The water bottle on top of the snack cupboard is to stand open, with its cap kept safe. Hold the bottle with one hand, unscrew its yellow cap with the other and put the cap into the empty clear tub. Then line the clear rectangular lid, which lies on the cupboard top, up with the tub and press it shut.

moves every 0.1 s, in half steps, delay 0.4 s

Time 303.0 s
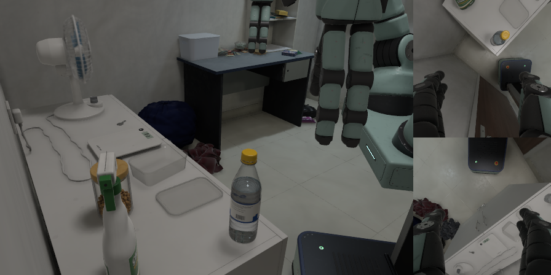C527 R541540496500600500482500402152t500408677i515590678m485590678e621462534 L544539354500600500518500598152t500592677i515409678m485409678e630459375

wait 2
Re506496485
Re510494478
Re510494478
Re508494479
Re508494479
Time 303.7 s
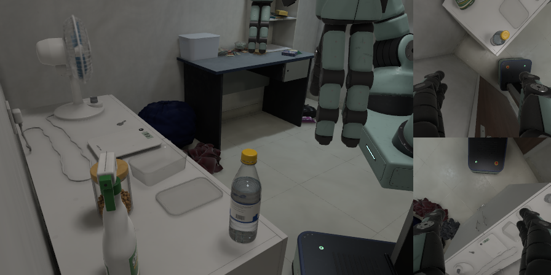C527 R541540496500600500482500402152t500408677i515590678m485590678e621462533 L544539354500600500518500598152t500592677i515409678m485409678e630459375

Re508494479
Re508494479
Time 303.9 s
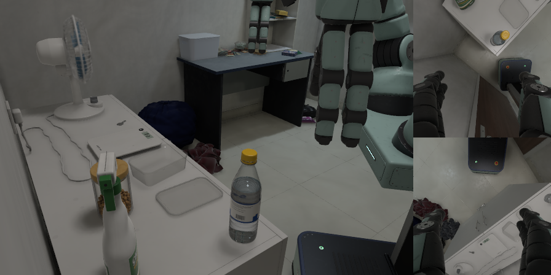C527 R541540496500600500482500402152t500408677i515590678m485590678e622462530 L544539354500600500518500598152t500592677i515409678m485409678e630459375

Re508496479
Re507496477
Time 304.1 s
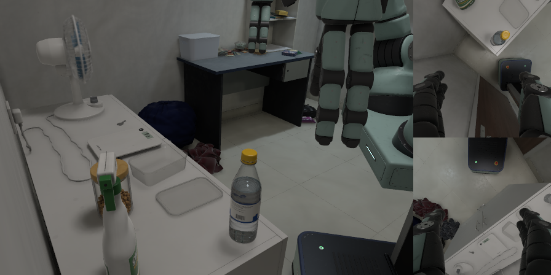C527 R541540496500600500482500402152t500408677i515590678m485590678e623461528 L544539354500600500518500598152t500592677i515409678m485409678e630459375

Re507498477
Re506498475
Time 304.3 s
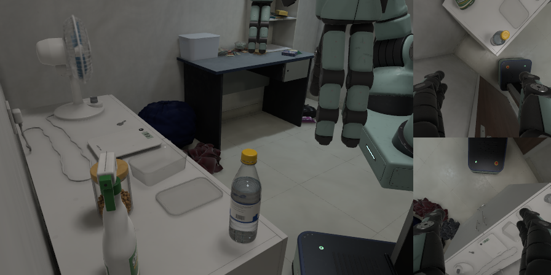C527 R541540496500600500482500402152t500408677i515590678m485590678e624460526 L544539354500600500518500598152t500592677i515409678m485409678e630459375

R502504493499498503500t500504500i500496500m500496500 L499500503500506500500t500496500i500504500m500504500
R504508480498496507500t500507500i500493500m500493500 L497500505500516500500t500493500i500508500m500508500
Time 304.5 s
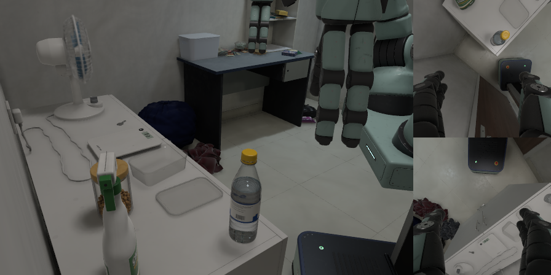C527 R541540496500600500482500402152t500408677i515590678m485590678e625460523 L544539354500600500518500598152t500592677i515409678m485409678e630459375

R507516464496492514500t500510500i500490500m500490500 L495504510500530500500t500490500i500510500m500510500
R508522449494486519500t500510500i500490500m500490500 L490506514500544500500t500489500i500510500m500510500
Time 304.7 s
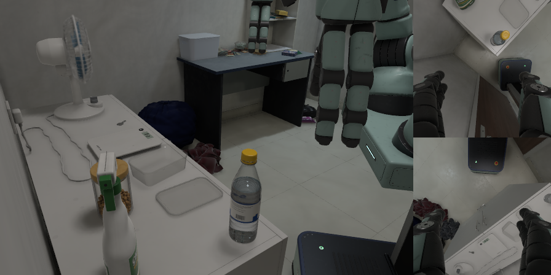C527 R541540496500600500482500402152t500408677i515590678m485590678e626460521 L544539354500600500518500598152t500592677i515409678m485409678e630459375

R511526437493484523500t500509500i500490500m500490500 L487506517500558500500t500491500i500510500m500510500
R511528433494484525500t500507500i500490500m500490500e537486498 L485506520500568500500t500493500i500510500m500510500
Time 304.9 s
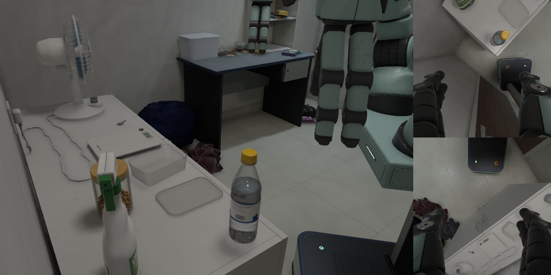C527 R541541495499600499483499401152t500410677i515588678m485588678e627459520 L544539355500600500521500598152t500590677i515412678m485412678e630459375

R513528430492484526500t500506499i500490499m500490499 L484508522500572500500t500494500i500511500m500511500
R513528432492482526500t500506499i500490499m500490499 L484510522500574500500t500494500i500511500m500511500
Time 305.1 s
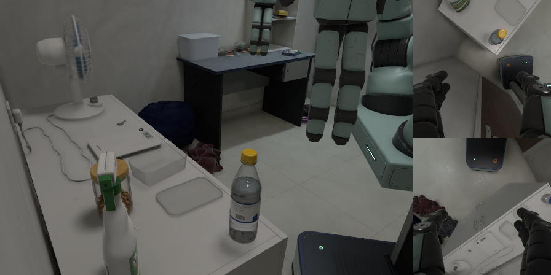C527 R542544489491600497489496401138t500419677i515579679m485579679e630458521 L543540356500600500539500592138t500581677i515420678m485420678e629460375

R511530433491482524500t500507500i500489500m500489500 L484510522500576500500t500494500i500511500m500511500
R511530433491482524500t500508500i500495500m500495500 L484508522500576500500t500493500i500511500m500511500
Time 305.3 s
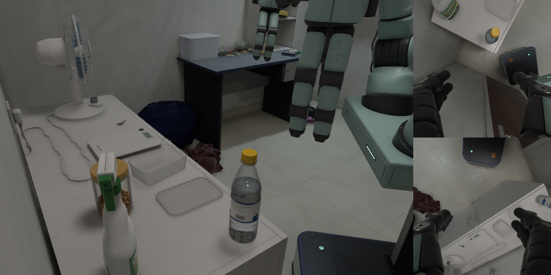C527 R542546483485599495493494400129t500423677i515575679m485575679e633457521 L542540358500600500555500583129t500577677i515425678m485425678e628460375

R511530433492484526500t500508500i500494500m500494500 L484508520500576500500t500492500i500511500m500511500
R511530433490484527500t500508500i500495500m500495500 L484510520500574500500t500492500i500511500m500511500
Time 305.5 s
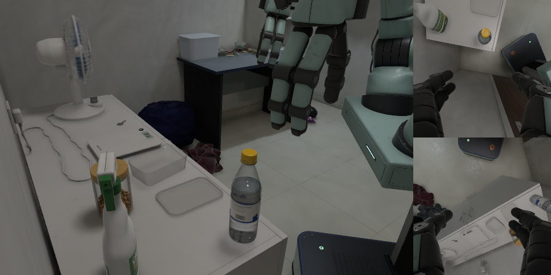C527 R543549476476597491500491400119t500427677i515568678m485568678e636456520 L540541360500600500576500565119t500573677i515432678m485432678e626460375

R510530434490482527500t500502500i500499500m500499500 L484512522500574500500t500491500i500512500m500512500
R510530434492482526500t500506500i500492500m500492500 L484512522500576500500t500491500i500512500m500512500
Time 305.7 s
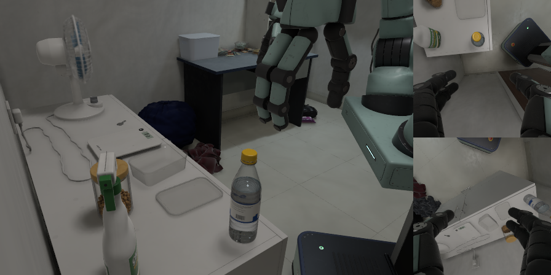C527 R545553466467593485510488401107t500432677i515562678m485562678e638455520 L538542363501600500594499534106t500569677i515440678m485440678e625460376

R511530431491482524500t500498500i500498500m500498500 L484512520500576500500t500491500i500505500m500505500
R511532431491482524500t500502500 L485512520500576500500t500491500i500505500m500505500
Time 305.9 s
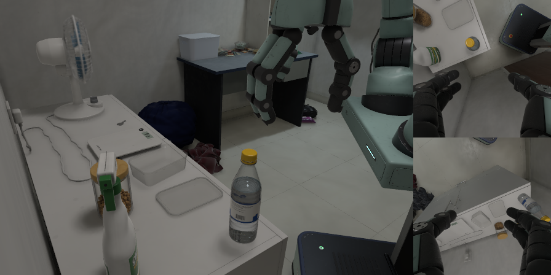C527 R545556459459589480517486402100t500437677i515559678m485559678e639455518 L536543365501600500600499507095t500564677i515446678m485446678e623460376

R511532433492484526500t500502500i500499500m500499500 L485514520500576500500t500491500i500504500m500504500
R511532433492484526500i500501500m500501500 L487516519500574500500t500490500
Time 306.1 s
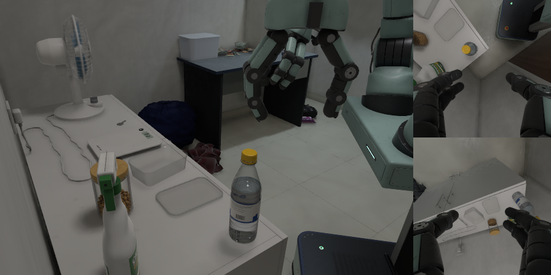C527 R546559452452584475524485404097t500438677i515558678m485558678e640455515 L534545368501600500598499478082t500558677i515453678m485453678e621461376

R511530431492482526500i500501500m500501500e527520398 L489516516500574500500t500497499i500504499m500504499
R507532432492482526500 L487518517500576500500t500488498i500511498m500511498
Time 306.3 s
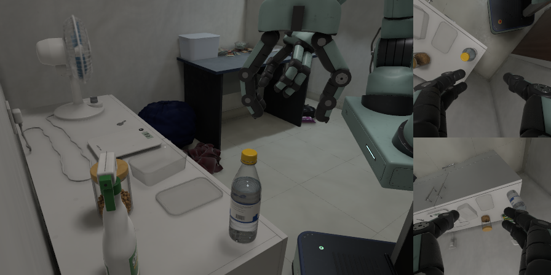C527 R547562446449581471530485406094t500439677i515555678m485555678e641455509 L533546369501600500591499458076t500554677i515456678m485456678e620461376

R506532437492484526500t500501500 L485520520500576500500t500498500i500500499m500500499
R506532435492484526500 L487520517500576500500t500496500i500501500m500501500
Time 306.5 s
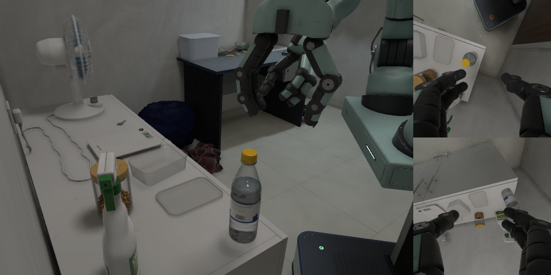C527 R548565439443575465537485408092t500440677i515555678m485555678e645456498 L531547371501600499575499434068t500549677i515458678m485458678e618462376

R501534434492482526500 L488520515501576502500t500502501i500495501m500495501
R495538434492482526500 L490520516500574500500i500497501m500497501
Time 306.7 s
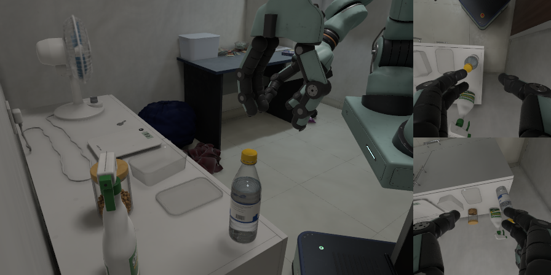C527 R549568431440568459544486411092t500441677i515556678m485556678e647459487 L530549373500600499554499416063t500546677i515460678m485460678e616462376

R488540439492484526500 L490520516500574500500t500501500
R480540441492484526500 L490522514500576500500
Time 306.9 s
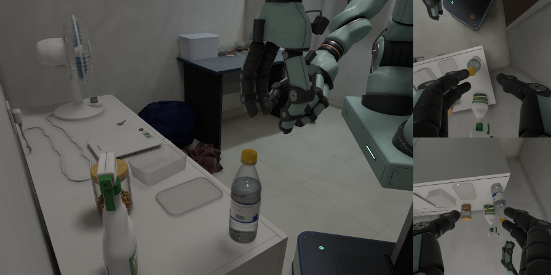C527 R550572424436562454551488415092t500442677i515556678m485556678e649464477 L528552375500600499528499404055t500541676i515464677m485464677e615463376

R474540447492484526500 L490522514500576500500
R468540456493484523500 L488522515500574500500
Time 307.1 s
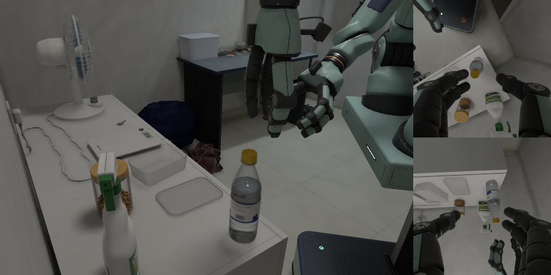C527 R550575417434554448557491418092t500442677i515556678m485556678e648470467 L527554377500600500500500400058t500542677i515461678m485461678e613463376

R461540460495488516500 L490520514500568500500
R456540458 L491518511500560500500
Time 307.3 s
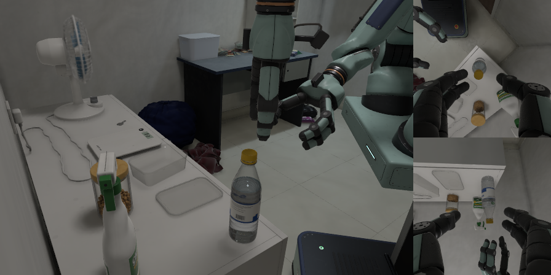C527 R548579410433547442562494422092t500442677i515556678m485556678e645477458 L526556378500600500472500404059t500542677i515460678m485460678e612464376

R460534463 L494514508500548500500
R472526472 L496510506500534500500
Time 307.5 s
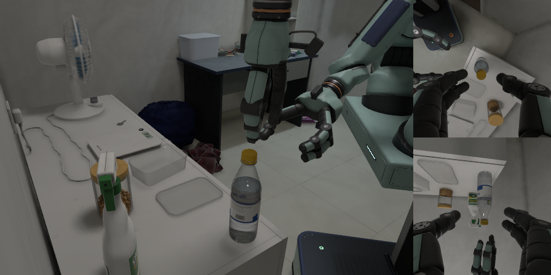C527 R545583404432539437567498426092t500442677i515556678m485556678e641484451 L525559380500600500446500416060t500542677i515460678m485460678e610465375

R484516484 L499504504501520502500
hold
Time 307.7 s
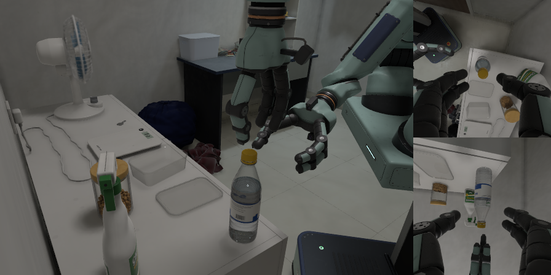C527 R541587400433535434570500429092t500442677i515556678m485556678e636491447 L524561381500600500427500432060t500542677i515460678m485460678e608465375

hold
hold
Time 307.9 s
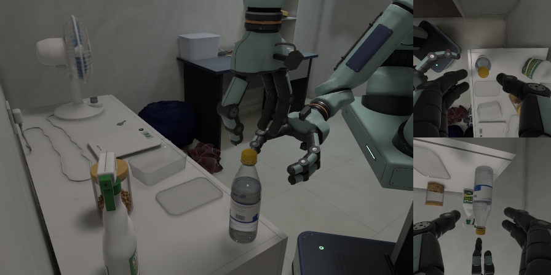C527 R537591396433535434570500429092t500442677i515556678m485556678e634494445 L523562382500600500417500445060t500542677i515460678m485460678e608466375

R497500499i500499500m500499500 L498502501i500501500m500501500
R491502492t500503500i500496500m500496500 L496512499t500496500i500504500m500504500
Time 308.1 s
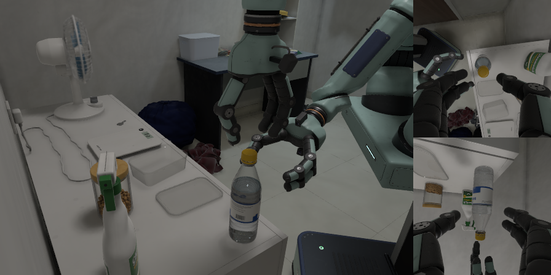C527 R535592394433534434570500429092t500442677i515556678m485556678e633495445 L523563382500600500413500450060t500542677i515460678m485460678e608466375

R482506483t500505500i500495500m500495500 L495526497t500495500i500505500m500505500
R474512473i500495500m500495500 L495536497t500495500i500505500m500505500
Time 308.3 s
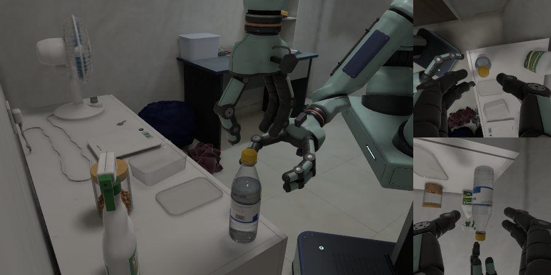C527 R536592394433535434570500429092t500442677i515556678m485556678e633495445 L523563382499600500413500450060t500542677i515460678m485460678e608466375

R468514468t500505500i500495500m500495500e487530485 L497538499t500495500i500505500m500505500
R466514467t500505500i500495500m500495500e485534486 L500536500t500495500i500505500m500505500
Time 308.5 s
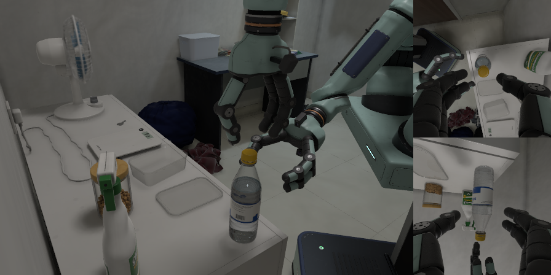C527 R535592394433534434570500429090t500442677i515555678m485555678e632496445 L523564382499600500413499450058t500542677i515461678m485461678e607466375

R468514468t500505500i500495500m500495500e484532489 L500530500t500495500i500505500m500505500
R472514473t500505500i500495500m500495500 L500518500t500495500i500505500m500505500
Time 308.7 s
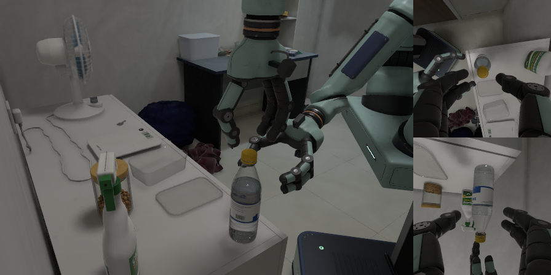C527 R532594391433535434570500429084t500446677i515552678m485552678e631498444 L522567382500600500414500450051t500538677i515464678m485464678e606467375

R479510480t500505500i500495500m500495500 Lt500495500i500505500m500505500
R490506489t500505500i500495500m500495500 Lt500495500i500505500m500505500
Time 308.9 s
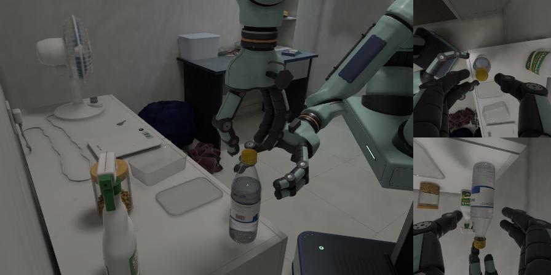C527 R529595388433535434570500429080t500448677i515550678m485550678e629502442 L522571382500600500414500450047t500536677i515466678m485466678e604468374

Rt500505500i500495500m500495500 Lt500495500i500505500m500505500
Rt500505500i500495500m500495500 Lt500495500i500505500m500505500
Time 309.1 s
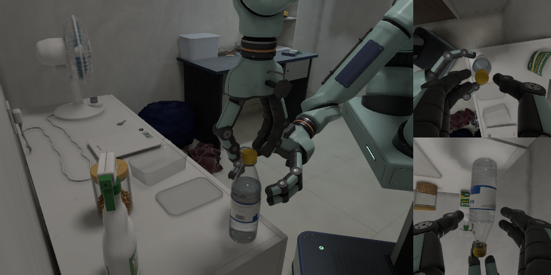C527 R526597384433535434570500429074t500451677i515547678m485547678e628505441 L522574382500600500414500450041t500533677i515469678m485469678e604468374

Rt500505500i500495500m500495500 Lt500495500i500505500m500505500
Rt500501500i500495500m500495500 Lt500495500i500505500m500505500
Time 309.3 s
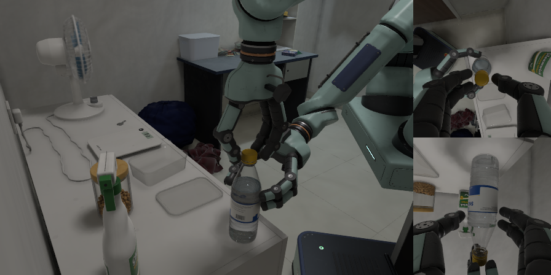C527 R524598382433535434570500429067t500454677i515544678m485544678e627506441 L522574382499600500414500450034t500529677i515473678m485473678e604468374

Rt500501500i500499500m500499500 Lt500501500i500505500m500505500
Rt500512497i500492498m500492498 Lt500501500i500500499m500505500
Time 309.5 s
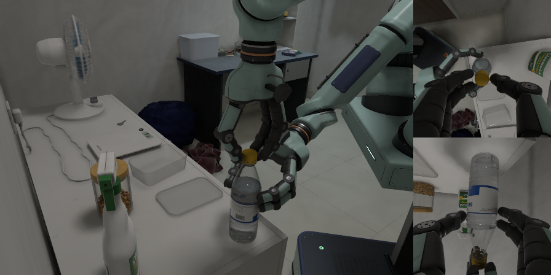C527 R524598382433535434570500429063t500457677i515542678m485542678e627506441 L522574382499600500414500450030t500527677i515475678m485475678e604468374

Rt500524493i500483496m500484496 Lm500505500
Rt500532490i500477494m500477494 Li500499500m500505500
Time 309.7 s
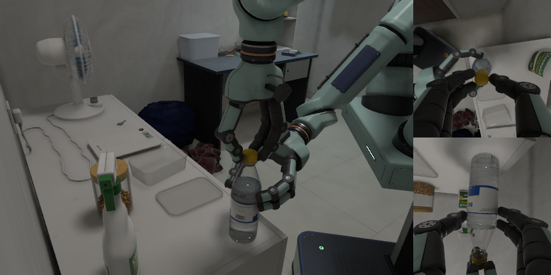C527 R524598382433535434570500429059t500458677i515540678m485540678e627506441 L522574382499600500414500450025t500525677i515477678m485478678e604468374

Ri500477494 Lt500489496i500509498m500507497
Rt500530491i500476494m500476494 Lt500481493i500515496m500513495
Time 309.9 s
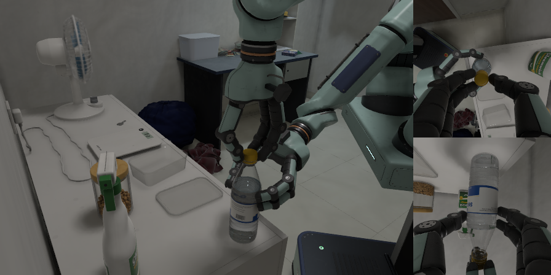C527 R524598382433535434570500429059t500458677i515539678m485539678e627506441 L522574382499600500414500450024t500526677i515479679m485480678e604468374

Ri500476494 Lt500481493i500515495m500513494
Lt500480492i500516494m500515493
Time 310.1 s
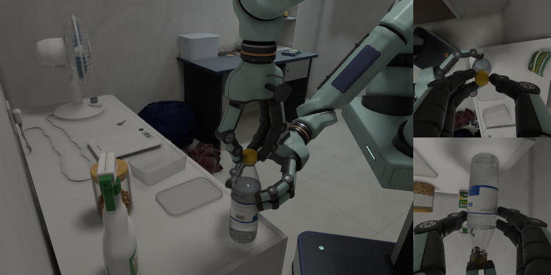C527 R524598382433535434570500429055t500461676i515538678m485538678e627506441 L522574382499600500414500450024t500526677i515478678m485482679e604468374

hold
hold
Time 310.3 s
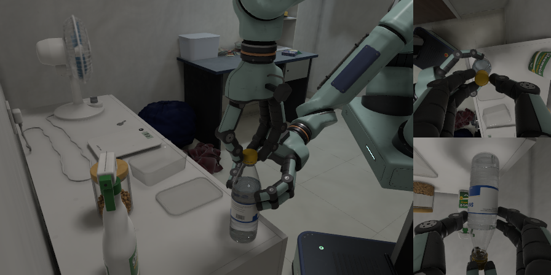C527 R523598382433535434570500429053t500462676i515538678m485537677e627506441 L522574382499600500414500450021t500524676i515479678m485483678e604468374

R500502500 L500498500500498500500i500516494m500514494
R500504500 L500498500500494500500
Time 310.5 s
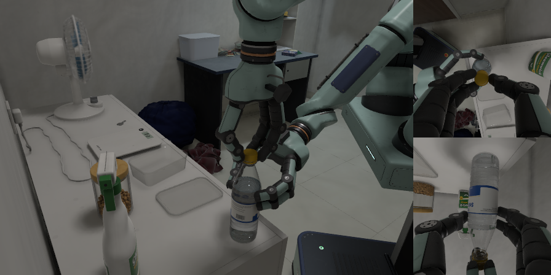C527 R524598382433535434570500429053t500462676i515537678m485537677e627506441 L522574382500600500414500450019t500523676i515480678m485483678e604468374

R501506502 L501498502500490500500
R501508502 L499498503500486500500t500479491i500517494m500515494
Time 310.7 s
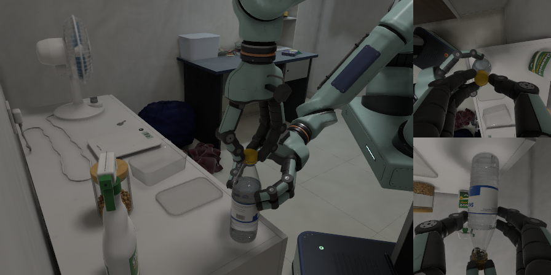C527 R524598382433535434570500429053t500462676i515537678m485537677e627506441 L522574382500600500414500450019t500523676i515480678m485484677e604468374

L498498501500478500500t500476490i500519493m500518493
L500498500500472500500t500473488i500522491m500520491
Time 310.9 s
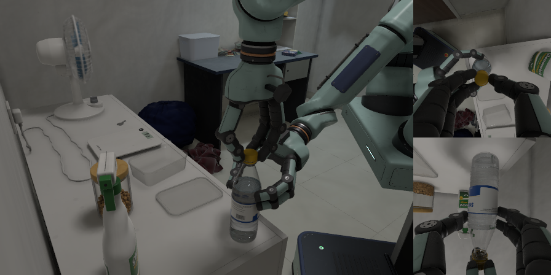C527 R524598382433534434570500429053t500462676i515537678m485537677e627506441 L522574382500600500415500448019t500523676i515480678m485484677e603468374

L500498500500480500500t500472487m500521491
Li500522491
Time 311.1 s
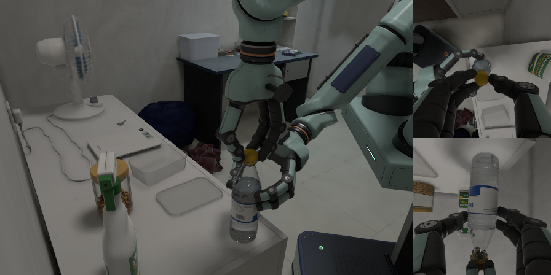C527 R524598382433534434570500429053t500462676i515537678m485537677e626506441 L522574382500600500416500445019t500523676i515480678m485483677e603468374

hold
R501508502
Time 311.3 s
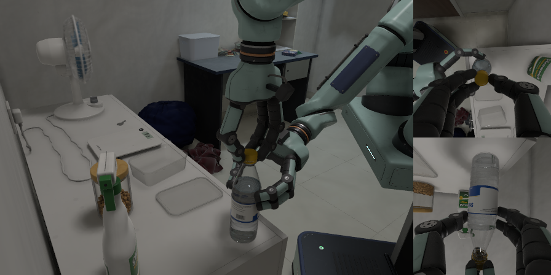C527 R524598382433534434571500429053t500462676i515537677m485537677e626506441 L522574382500600500421500438019t500523676i515480678m485483678e603468374

hold
hold
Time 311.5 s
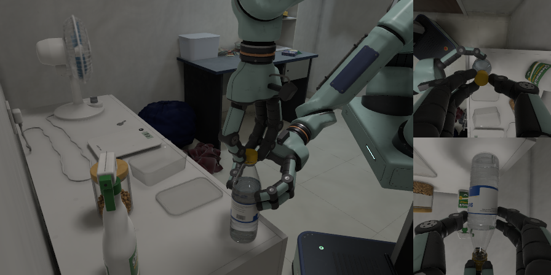C527 R524598382434534433571500430053t500462676i515537677m485537677e626506441 L522574382500600500424500434019t500523676i515480678m485483678e603468374

hold
L499496503
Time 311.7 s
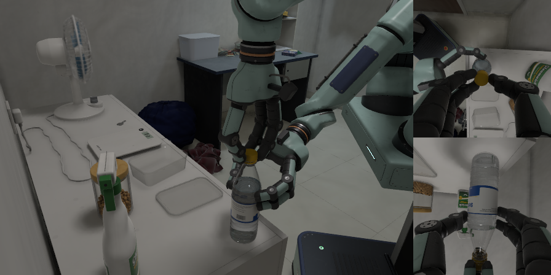C527 R524598382434534433571500430053t500462676i515537677m485536677e626506441 L522574382500600500424500435019t500523676i515480678m485483678e603468374

hold
hold
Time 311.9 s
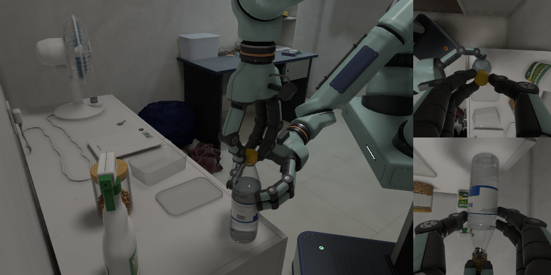C527 R524598382434534433571500430053t500462676i515537677m485536677e626506441 L522574382500600500424500435019t500523676i515480678m485483678e603468374

L500496500
hold
